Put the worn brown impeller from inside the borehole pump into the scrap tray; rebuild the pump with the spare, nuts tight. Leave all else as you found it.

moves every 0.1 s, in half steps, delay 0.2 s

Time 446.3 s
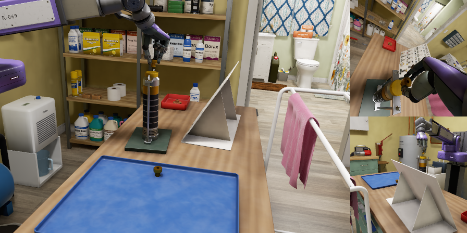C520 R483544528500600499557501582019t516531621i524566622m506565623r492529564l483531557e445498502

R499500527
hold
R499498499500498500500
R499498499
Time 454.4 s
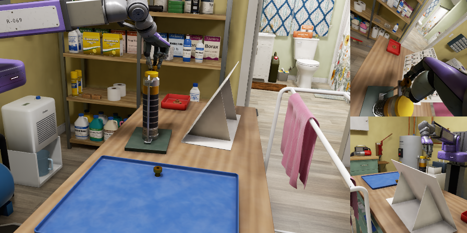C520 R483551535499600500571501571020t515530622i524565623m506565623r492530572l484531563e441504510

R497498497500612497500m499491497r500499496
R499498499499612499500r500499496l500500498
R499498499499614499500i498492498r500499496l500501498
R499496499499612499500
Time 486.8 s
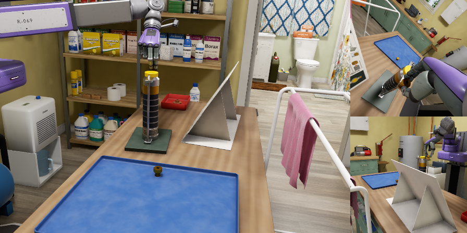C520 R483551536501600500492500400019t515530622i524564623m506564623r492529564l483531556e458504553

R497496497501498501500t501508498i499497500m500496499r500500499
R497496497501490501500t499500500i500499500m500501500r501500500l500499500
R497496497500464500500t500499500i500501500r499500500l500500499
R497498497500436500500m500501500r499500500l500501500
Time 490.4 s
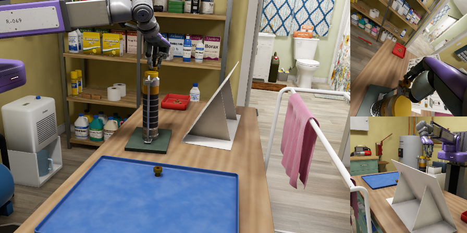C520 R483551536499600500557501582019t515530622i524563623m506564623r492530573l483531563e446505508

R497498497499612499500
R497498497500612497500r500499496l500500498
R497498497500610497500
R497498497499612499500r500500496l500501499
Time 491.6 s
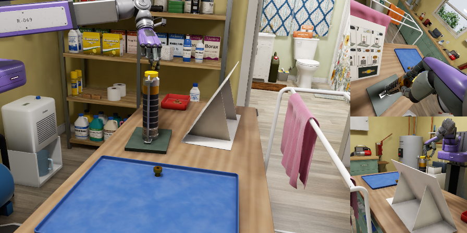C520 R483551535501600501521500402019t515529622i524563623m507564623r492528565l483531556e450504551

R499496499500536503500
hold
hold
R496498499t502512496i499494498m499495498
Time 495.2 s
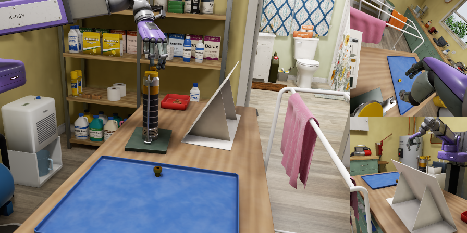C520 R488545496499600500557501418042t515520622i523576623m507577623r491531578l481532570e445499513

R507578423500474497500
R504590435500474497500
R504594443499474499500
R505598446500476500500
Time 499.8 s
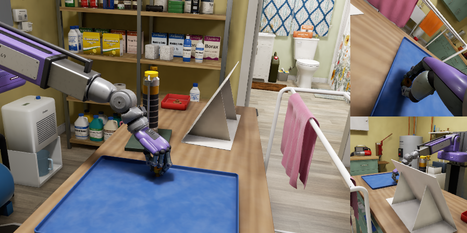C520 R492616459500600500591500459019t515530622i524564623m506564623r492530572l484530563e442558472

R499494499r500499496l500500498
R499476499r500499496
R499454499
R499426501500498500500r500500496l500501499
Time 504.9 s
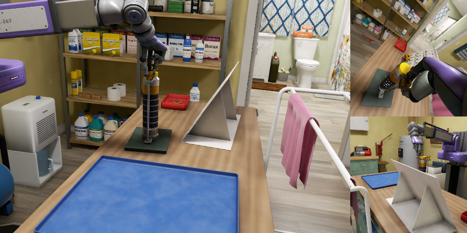C520 R480551510500600500543500590019t515530622i524563623m506564623r492529564l483531556e446505486

R497500497499606499500
R497500497499612499500
R497498497499614499500
R497498497499614499500
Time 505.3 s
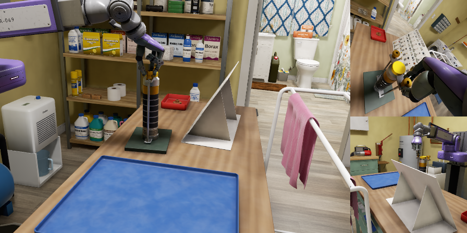C520 R480551510499600500590501543019t515530622i524563623m506564623r492529564l483531556e431505497

R499500499499616499500
R499500499499616499500
R499498499499616499500
R499498499497616500500
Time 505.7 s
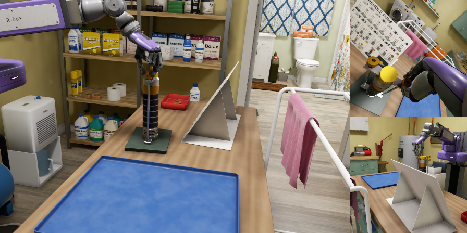C520 R480551510499600501594501466019t515530622i524563623m506564623r492529564l483531556e430505513

R499500499497616500500
R499500499497614500500
R499498499499614501500
R499498499500604503500
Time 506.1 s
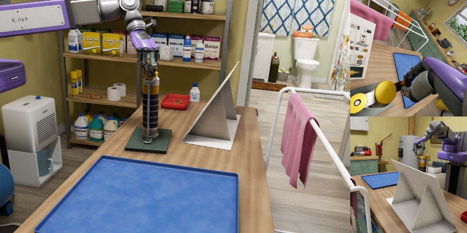C520 R480552510501600501541501409019t515530622i524563623m506564623r492529564l483531556e443505528

R499498499500588503500
R497498500499554504500
hold
hold
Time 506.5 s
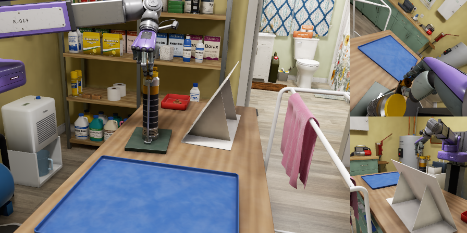C520 R480551510501600501480501402019t515530622i524563623m506564623r492529564l483531556e457504531

R496498499500500500500t501516495i498490498m501494498
hold
Rt501508498i499495499m500497499
R497496497500498500500t500501500i500501500m499500500r500500501
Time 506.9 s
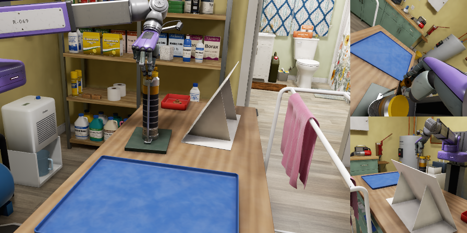C520 R480551510500600500471500404019t515530622i524563623m507564623r492529564l483531556e461504531

R497496497500478500500t500499500r500500501
R499496499500448500500i500501500m500501500r500500499
R496498499501420499500t500499500i500501500m500501500r500500499
R496498499501400499500i500501500m500502500
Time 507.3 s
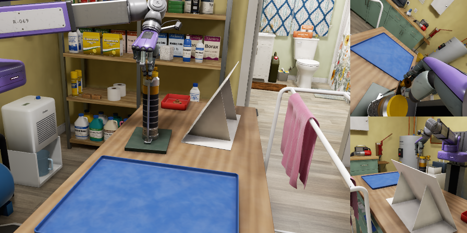C520 R481551510500600500487500401022t515528623i524565623m506565623r492529565l483531557e456504531

R497498497500388500500t500495500i500505500m500505500r499500500l500500501
R499498499500386500500t500495499i499508499m500506499r499500503l499500506
R499498499501386499500t500496499i499506499r500499506l500499507
R497496497503386497500t500499500m500502500r500502509l500501509
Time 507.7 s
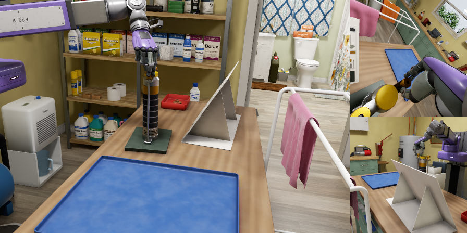C520 R480551510498600500557501418031t515524622i524570624m506570623r492529566l483530558e438505524

R497496497503386497500i500499500l500501505
R497498497503386497500r499502505l500501503
R498498496503386497500r499501503l500501502
R498496496503386497500r499501503l500502505
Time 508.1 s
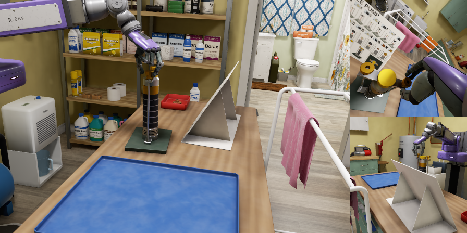C520 R480551510498600499599502483034t515523622i523572623m506572623r492531575l482531566e428505508

R500496497503386497500
R500496497504386498500l500501502
R500498497503392500500l500500502
R500498497503404500500
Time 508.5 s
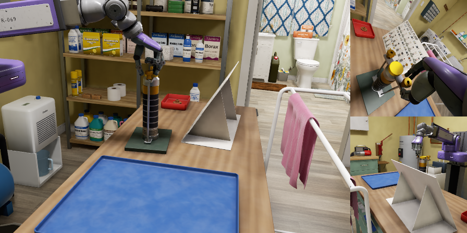C520 R480551510500600499581501559033t515523622i523571623m506572623r491532579l482532570e435505492

R500498497503428500500
R500496497503462500500
hold
hold
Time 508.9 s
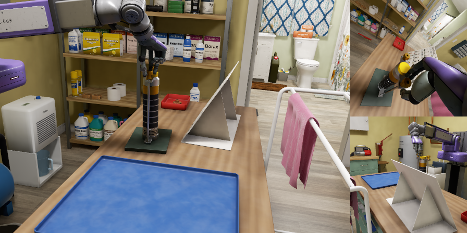C520 R480551509501600500542500591033t515523622i523571623m506572623r491532579l482532570e447504485

hold
Rt500505500i500496500m500496500
Rt500506500i500495500m500493500
Rt500506500i500495500m500494500
Rt500506500i500495500m500494500
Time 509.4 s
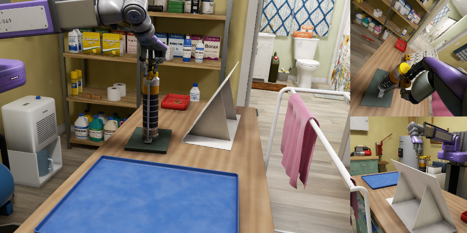C520 R480551510500600500542500591027t515527622i523568623m506569623r491532579l482532570e447504485

Rt500501500i500495500m500495500
Rt501506498i500497500m500497499r500499498l500501500
Rt502512496i499495499m500495498r500499496l501500497
Rt502518493i499494498m500493496l501499496
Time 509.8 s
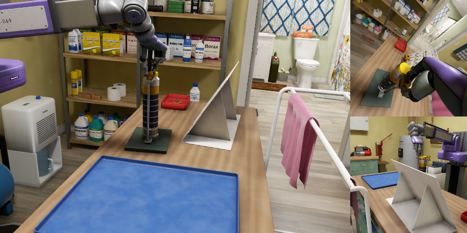C520 R480551510500600500542500591022t515528623i524565623m506565624r491531579l482532570e447504485

R499500499500518500500t502516494i499493498r501499496l502499496
R497500500500550500500t502517494i499491498m500491497r501499496l501499496
R497498500500582500500r500499496l501499496
R497498500500602500500t502517495r500499496l501499496
R499498499500610500500r500499496l501500496
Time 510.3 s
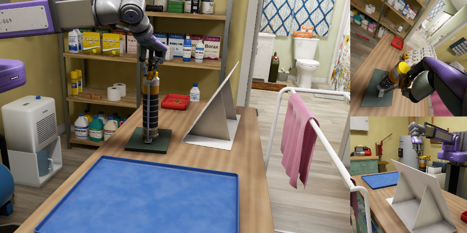C520 R480551509500600500561500579020t514530622i524564623m507565623r492530574l483531564e440505488

R497498500499612499500
R497498500499614499500t504517494r500499496l500500497
R499498499499614499500
R499498499499614499500t505516495m499490496r500499496l500500498
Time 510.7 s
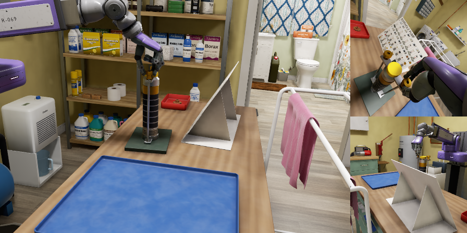C520 R480551510499600500599501515019t513530622i524564623m507565623r492529570l484531560e428505503

R499498499497614500500r500500496
R499498499497616500500
R499498499497614500500
R499498499497614500500r500500497
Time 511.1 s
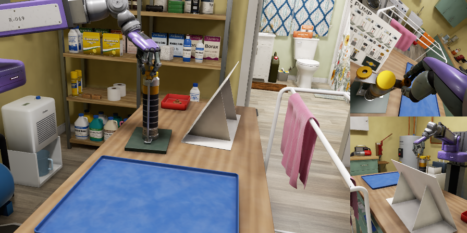C520 R480551510499600501579501439019t515530622i524564623m506564623r492528566l483531557e433505520

R499498499499616501500
R499498499499610501500
R500498497499598501500
R500498497497572503500
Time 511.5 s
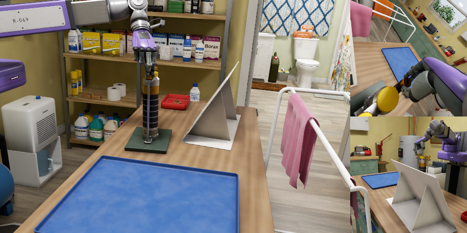C520 R480551510501600501512501401019t515530622i524564623m506564623r492528565l483531557e451504530

R497498497500538503500
R497498497
hold
hold
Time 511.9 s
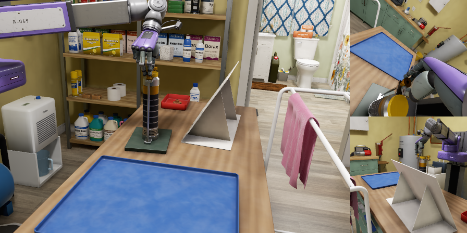C520 R480551510501600500471500404019t515530622i524564623m506564623r492528565l483531557e460504531

R497498497500498500500t502508498i499496499m500496499r500500499
R497498497500490500500t500499500i500501500m500499500r500500499l501500500
R497498497500464500500m500501500r499500500l500500499
R499498499500434500500i500501500r499500500l500500501
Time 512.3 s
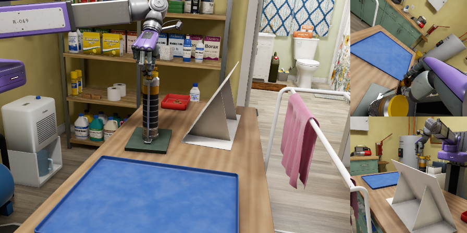C520 R480551510500600500472500404020t515529623i524564623m506564623r492528565l483531557e460504531

R499498499500408500500t500500499i500501500m500501500r500500499l500500501
R497498497500394500500t500499500i500501500m500502500r501500500l500500501
R497496497501386499500t500495500i500505500m500505500
R497496497500386497500t500494500i500505500m500507500r500501506l500500502
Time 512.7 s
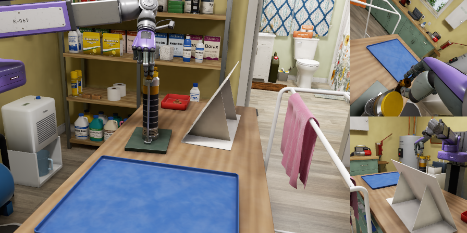C520 R480551510499600500521501402023t515528622i524566623m506566623r492528565l483531557e445504528

R497498497500386497500t500496500m500505500r499501506l500500508
R499498499501386499500t500499500m500502500r499501509l500501507
R499498499503386497500r499502508l499501507
R497498497503388497500r499502505l500501504
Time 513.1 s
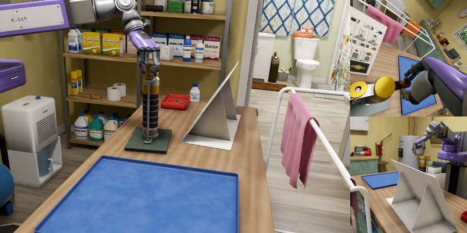C520 R480551510498600499585501447034t515522622i524571623m506572623r492529570l483530561e430505515

R497496497503388497500i499500500r500502503l500501506
R500496497504386498500l500501505
R500496497504386498500r500500501
R500498497503388500500
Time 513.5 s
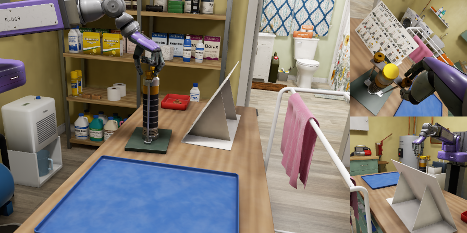C520 R480551510499600499597501523034t515523622i524571623m506572623r491531577l483532568e431505498

R500498497503396500500
R500498497503412500500
R500496497503446500500
R499496499
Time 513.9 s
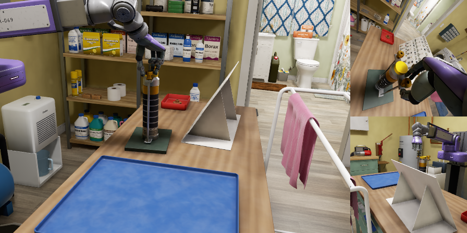C520 R480551510500600499556501583034t515523622i523571623m506572623r491531578l482532570e444504486

R497498500501496501500
hold
R499498499
Rt500505500i500496500m500496500
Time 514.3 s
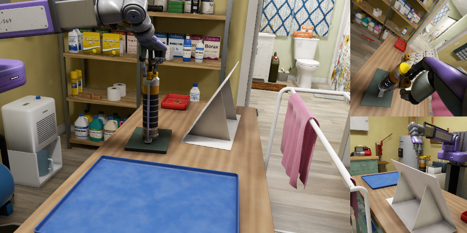C520 R480551510500600500542500591034t515523622i523571623m506572623r491531578l482532570e447504485

Rt500506500i500494500m500494500
Rt500506500m500494500
Rt500505500i500494500m500494500
Rt500502500i500495500m500494500
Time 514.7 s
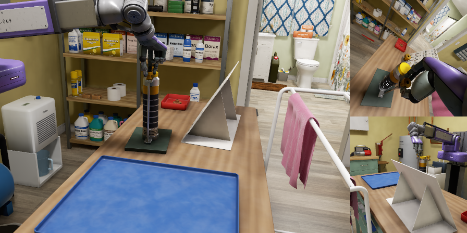C520 R480551510500600500542500591024t515528622i523566623m506567623r491531578l482532570e447504485

Rt500506498i500497499m500497499r500500499
Rt501512496i499495499m500495498r500499496l501500497
Rt502517494i499493498m500494496l501499496
R497498497500518500500t501515494r500499496l502499496
R499498499500550500500t501516495i499491498m500492497r500499496l502499496
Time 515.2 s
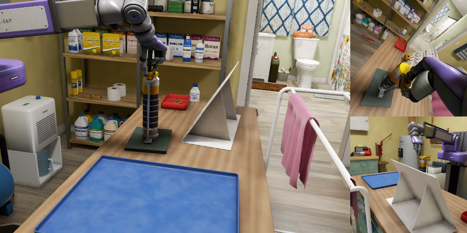C520 R480551510500600500542500591020t515530622i523564623m506564623r491531577l482532568e447504485

R497498500500580500500i499490498m500491497r500499496l501500496
R497498500500600500500r500499496l501499496
R499498499500610500500t503516495r500499496l501499496
R499498499499614499500i498492498r500499496l501500496
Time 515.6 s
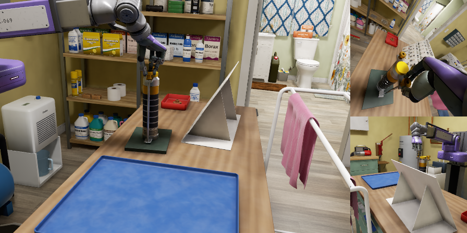C520 R480551510499600500574501567019t514530622i524564623m506564623r492530573l483531563e436505491

R496498499499614499500
R497498500499614499500r500499496
R499498499499614499500i498491498r500500496l500500499
R499498499496614499500
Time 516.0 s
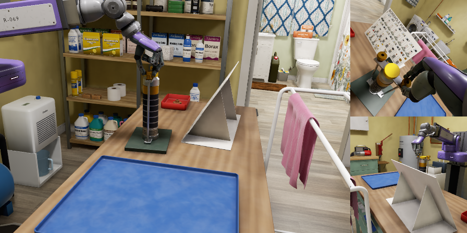C520 R480551510499600501600501495019t515531622i524564623m506565623r492529569l484531558e428505507

R499498499497614500500
R499498499497616500500t503516495r500500497
R499498499499616501500
R499498499497616503500
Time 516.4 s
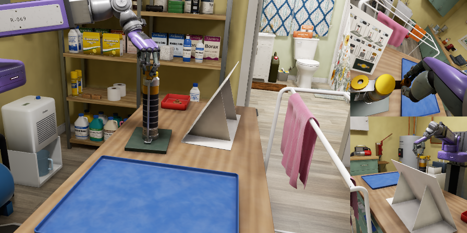C520 R480551510500600501566501425019t515530622i524564623m506564623r492529566l484531557e437505523

R497498497497608503500
R497498497499598501500
R497496497500572503500
R499496499500536503500
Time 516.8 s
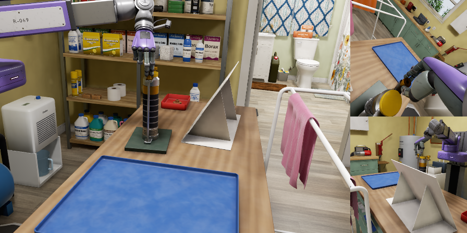C520 R480551510501600500495500400019t516530622i524564623m506564623r492528566l484531557e455504531

hold
R497498497
hold
hold
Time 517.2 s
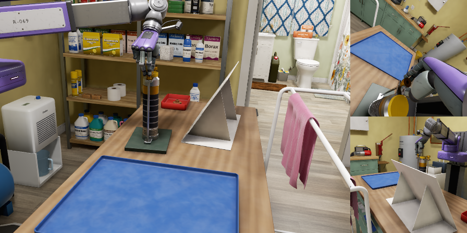C520 R480551510500600500471500404019t516530622i524564623m506564623r492528566l484531557e460504531

hold
Rt501508498i499495499m500496499l500501500
R497496497500492500500t500501500i500501500m500501500r500500499l500500499
R497496497500464500500t500499500r500500501l500500501
R499498499500432500500i500501500r500500501l500500501
R497498497500408500500t500500499i500501500m500501500l500500501
